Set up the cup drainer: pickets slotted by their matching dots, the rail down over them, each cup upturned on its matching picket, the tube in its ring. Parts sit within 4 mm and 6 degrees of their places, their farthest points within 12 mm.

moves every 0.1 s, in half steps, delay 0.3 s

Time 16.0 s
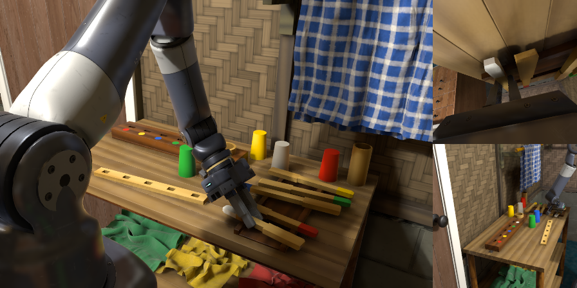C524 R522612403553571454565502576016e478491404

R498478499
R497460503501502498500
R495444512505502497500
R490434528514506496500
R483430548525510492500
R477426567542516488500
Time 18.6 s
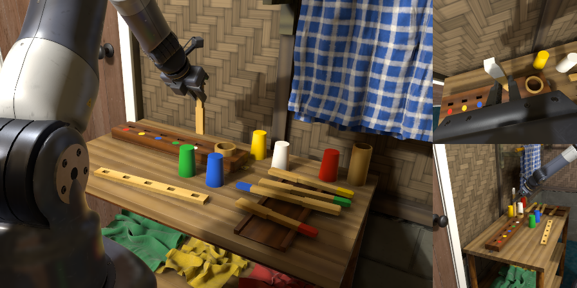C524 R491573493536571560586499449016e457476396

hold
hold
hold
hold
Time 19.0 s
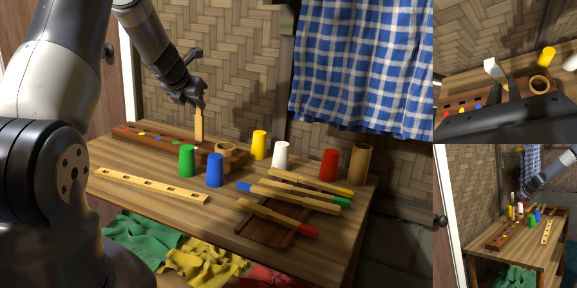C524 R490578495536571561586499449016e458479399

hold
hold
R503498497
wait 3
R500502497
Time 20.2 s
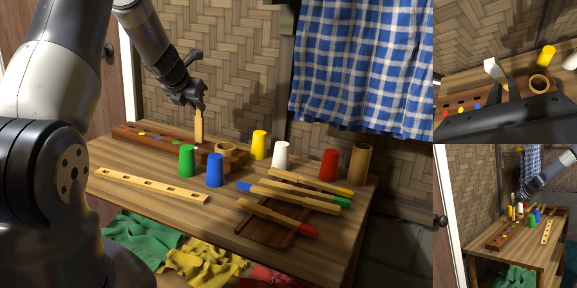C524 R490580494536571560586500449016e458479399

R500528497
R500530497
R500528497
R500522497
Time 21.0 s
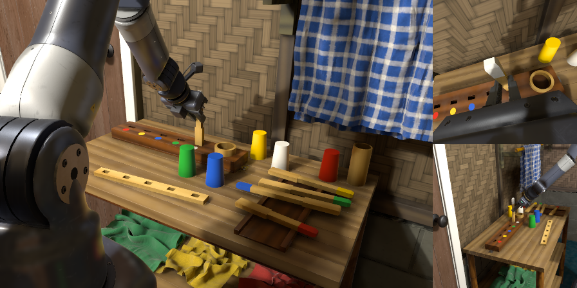C524 R490588494536571561586499449016e459483404

hold
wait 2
R501498498500500500514
hold
hold
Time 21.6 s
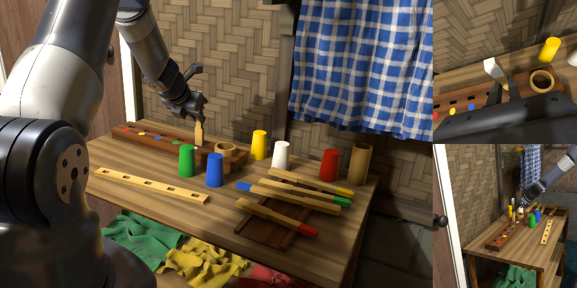C524 R490588494536571560586499449016e459483404

R500498497
hold
hold
R496494489
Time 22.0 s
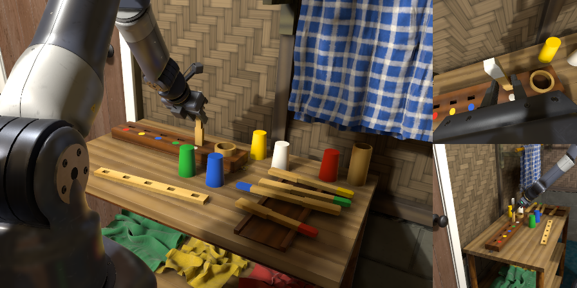C524 R490588494536571560586499449030e459483404

R492490478502500501497
R494484464
R503484447500506500500
R532494438497522500500
R560506432495542503500
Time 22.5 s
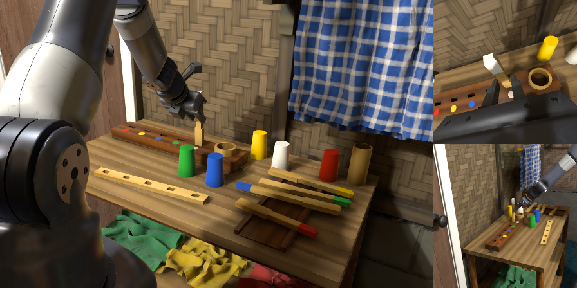C524 R489587491536571561586500449027e458482402

R576514428491562508500
R576520423486576514500
R569524422482580521500
R561526421480576530500
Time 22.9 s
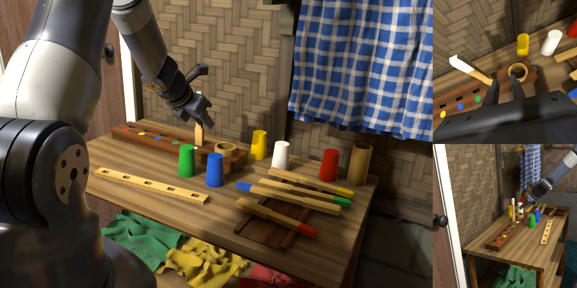C524 R498587478547573549573500431027e459478398

R556528421481572539500
R553526424484568547500
R551526430489562556500
R553524434497556563500
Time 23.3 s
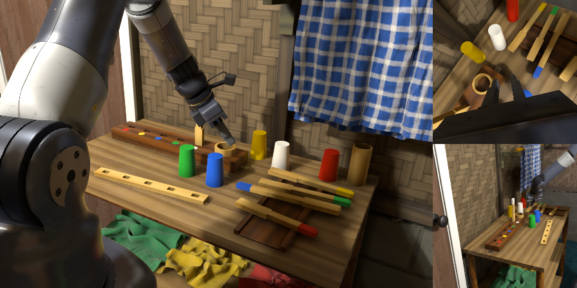C524 R512592461549587509523497403027e464481400

R555522441504548566500
R557518448514542570500
R560516459524536570500
R564512468533528567500
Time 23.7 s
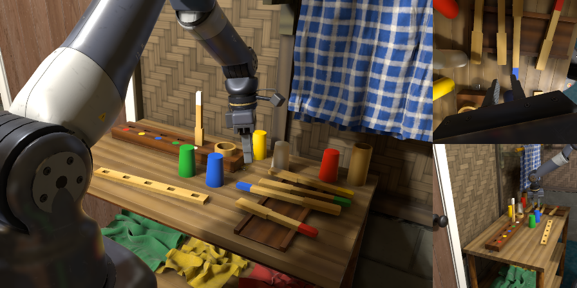C524 R524598446507599489481491402027e481486398

R569508474535520555500
R571506481532514540500
R564508486522508524500
R556510487514504512500
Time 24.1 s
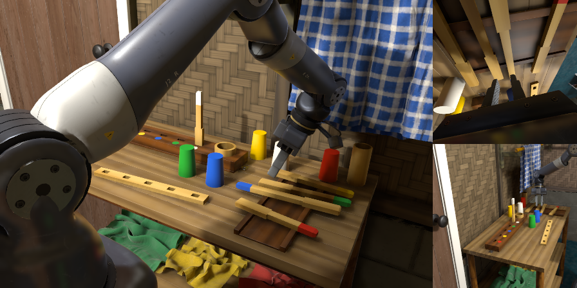C524 R538601438458590512461494408027e505498390

R537512490
R521510494502500501500
R507506498
hold
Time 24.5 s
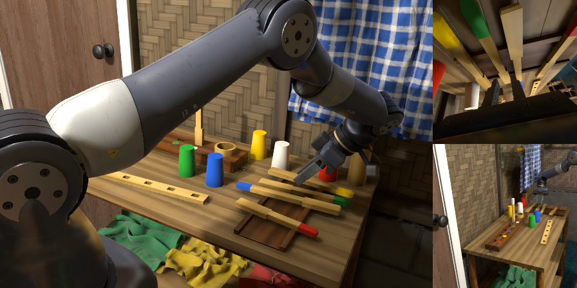C524 R552603435445579527456501410027e520513383

hold
hold
hold
R497498500
R496498502
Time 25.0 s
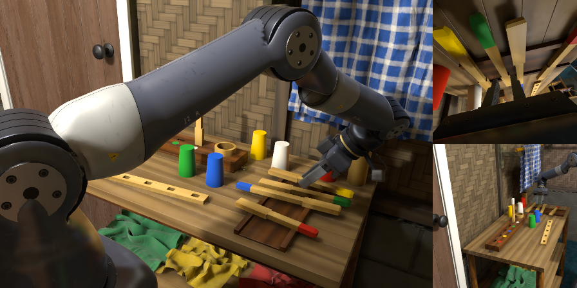C524 R553605435445579527457501410027e522517382

hold
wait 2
R500510497
R501520496501500498500
R500526497
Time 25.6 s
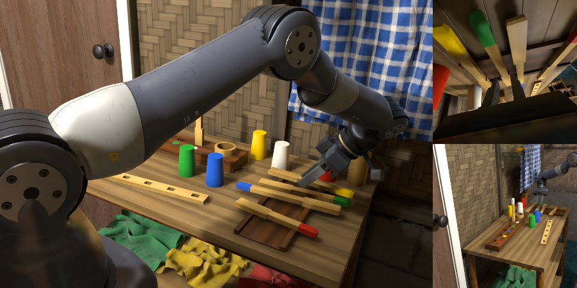C524 R553604435445579527457501410027e521517383

R498526499
R500522500
R500514500
R498508499
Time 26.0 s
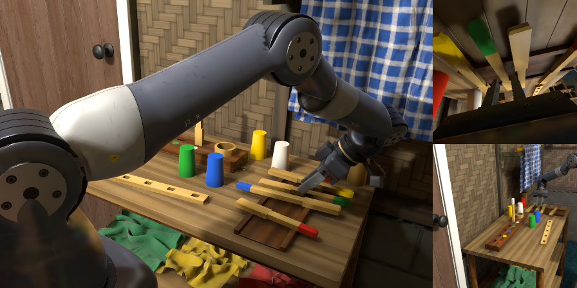C524 R553609435445579528457501410027e522519383

hold
hold
R498498499501502498481
hold
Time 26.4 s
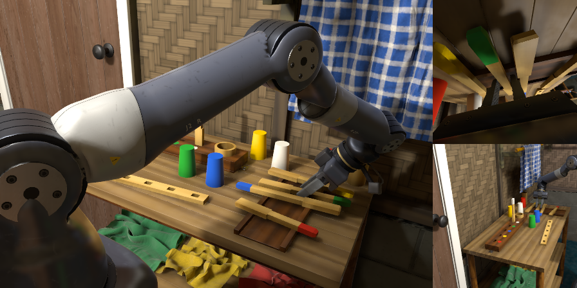C524 R553612435445579528457501410027e523522383

R500496497500500500500
R498498499
hold
hold
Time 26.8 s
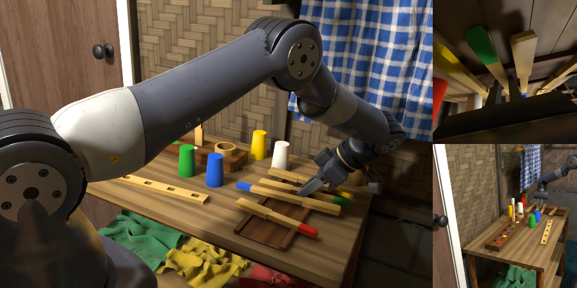C524 R553612435446579528456502410016e523521383

hold
R500490497
R498478499
R490460497
R477448493497498497500
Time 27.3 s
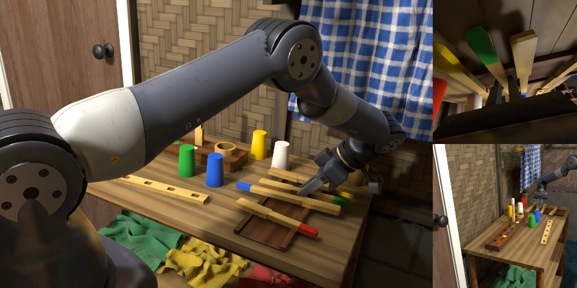C524 R553612435446579528456502410016e523521383

R455444491491496492500
R434446491482494487500
R418446491471488476500
R414446490464484465500
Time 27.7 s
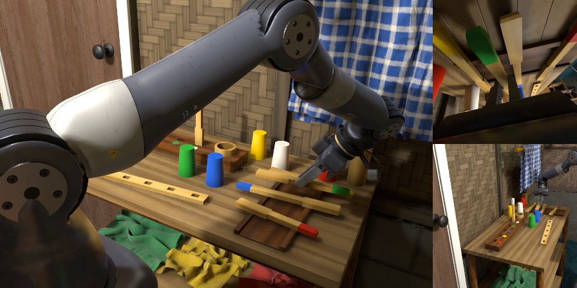C524 R550603434447581526457501410016e520514382

R413444498463478453500
R415440504465474445500
R422440515474470441500
R425440523482468443500
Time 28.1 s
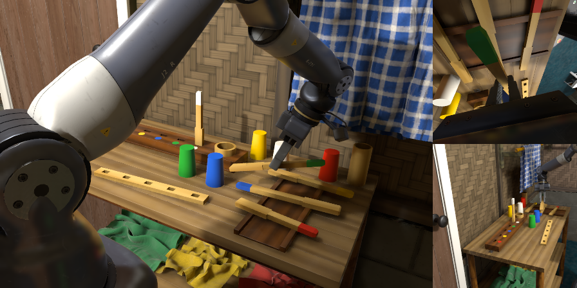C524 R532592432464593502465489407016e504492385

R428442536490464444500
R432442547497460445500
R431442560505456447500
R432444568511450449500
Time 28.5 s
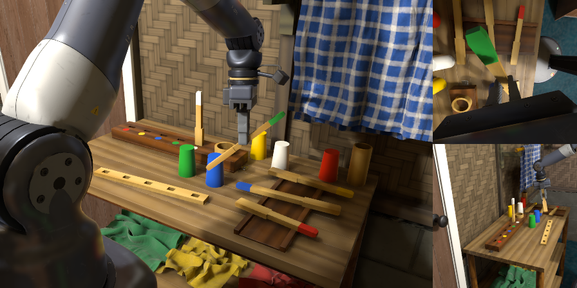C524 R515579437509598482481484403016e478475387

R435450581515444455500
R434454591519440461500
R435466599523436467500
R438478605523432472500
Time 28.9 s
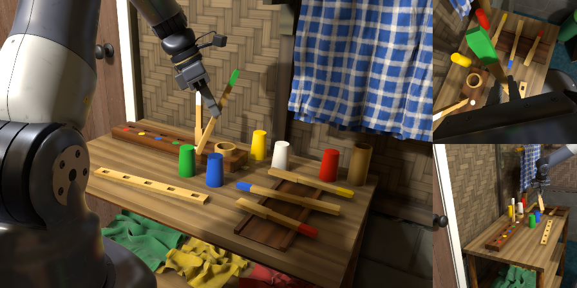C524 R500567451551586498512490401016e458469385

R441496610521432481500
R445512608517434486500
R457528595512444492500
R467540579508456496500
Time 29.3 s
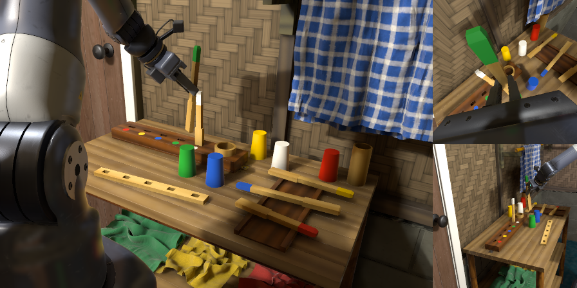C524 R486561474560570539556498417016e449467385

R483548564504470498500
R493548552503482500500
R502544538
R504538527500496500500
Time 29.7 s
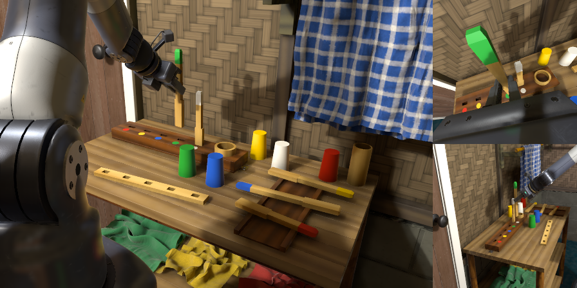C524 R476568494544563564583499444016e448473393

R504526517
R505514510
R504506501
hold
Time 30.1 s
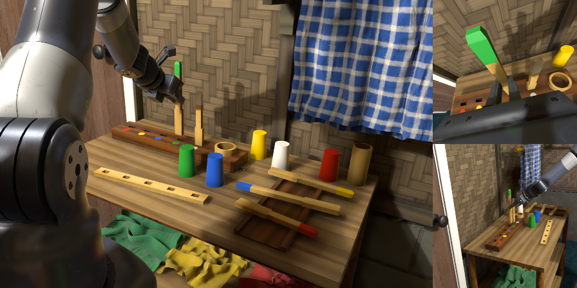C524 R475577502540563567587499450016e449481402

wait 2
R501498498
hold
R501500498503500500500
R503504497
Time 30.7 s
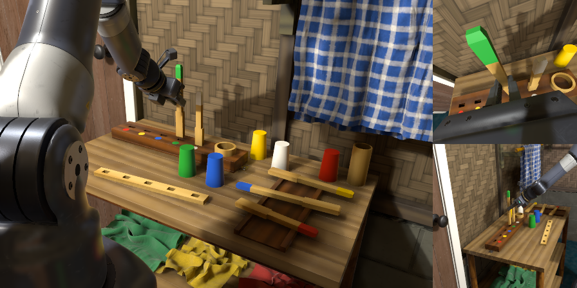C524 R476579503540563567586499450016e450483404

R503510497
R501514498
R501518498
R500522497
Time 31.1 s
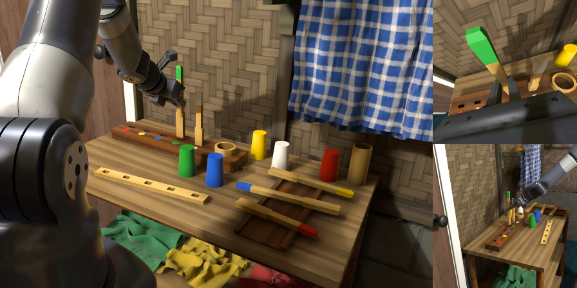C524 R476580503540562568586500450016e450483404

R500528497
R501530498
R501526498
R501518498
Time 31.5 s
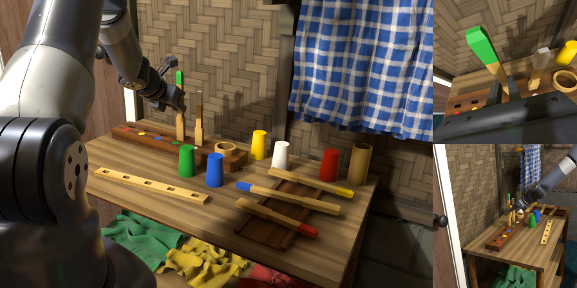C524 R476584503540562568586499450016e450485406

R500510497
hold
hold
R501498498500500500500
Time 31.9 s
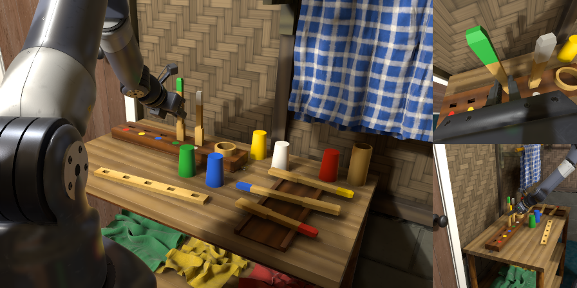C524 R476589503540562568586499450016e450488409

hold
hold
hold
R501498498500500500514
hold
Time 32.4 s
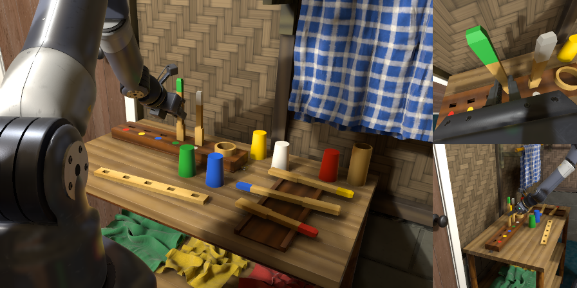C524 R476589503540562568586499450016e450488409

hold
hold
hold
hold
hold
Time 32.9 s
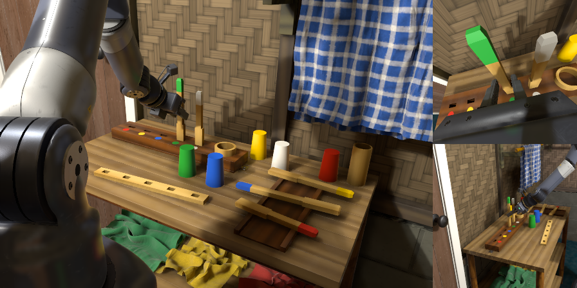C524 R476589503540562568586499450030e450488409

hold
R501498496
R502498494
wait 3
R496494492
R493488481
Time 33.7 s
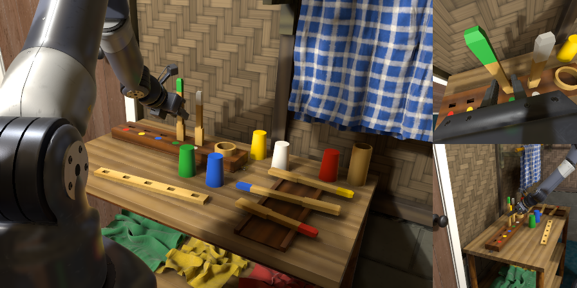C524 R477589503540562568586499450030e450488409

R490482463
R494478445498498496500
R517478430490496484500
R544480422481494473500
R565486419467492459500
